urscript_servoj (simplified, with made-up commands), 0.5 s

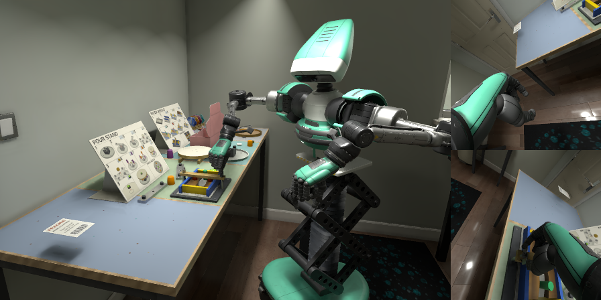R joints 97 57 -100 122 64 -50 39, 471 -100 88, -2 3 -100, 81 58 0, 7, tips -5 31 121, 18 62 125, 6 44 72, -10 40 63, -21 39 57. L joints 113 101 -100 113 96 -60 -9, 446 413 175, 0 -1 -100, -94 34 0, 19, tips 15 -23 124, 15 -71 126, 6 -43 74, -10 -40 66, -21 -39 59. Torso joints 242. Base. Camera 927 1007 546, -37 -88 -29, -92 39 0
right: servoj([1.6937, 0.9959, -1.7377, 2.1242, 1.1104, -0.8763, 0.6812])
right: rq_move(236)
right: set_thumb([-0.005, 0.031, 0.121])
right: set_index([0.018, 0.062, 0.125])
right: set_middle([0.006, 0.044, 0.072])
right: set_ring([-0.010, 0.040, 0.063])
right: set_little([-0.021, 0.039, 0.057])
left: servoj([1.9754, 1.7643, -1.7379, 1.9656, 1.6812, -1.0404, -0.1597])
left: rq_move(204)
left: set_thumb([0.015, -0.023, 0.124])
left: set_index([0.015, -0.071, 0.126])
left: set_middle([0.006, -0.043, 0.074])
left: set_ring([-0.010, -0.040, 0.066])
left: set_little([-0.021, -0.039, 0.059])
set_torso([0.242])
set_base([0.000, 0.000, 0.0000])

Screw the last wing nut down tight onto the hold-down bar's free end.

right: servoj([1.7395, 0.9981, -1.7658, 2.0072, 1.4978, -0.7853, 0.0204])
right: rq_move(201)
right: set_thumb([0.010, 0.021, 0.124])
right: set_index([0.016, 0.074, 0.125])
right: set_middle([0.006, 0.044, 0.074])
right: set_ring([-0.010, 0.040, 0.065])
right: set_little([-0.021, 0.039, 0.059])
left: servoj([1.9754, 1.7617, -1.7375, 1.9661, 1.6792, -1.0410, -0.1562])
left: set_index([0.015, -0.070, 0.126])
left: set_ring([-0.010, -0.040, 0.065])
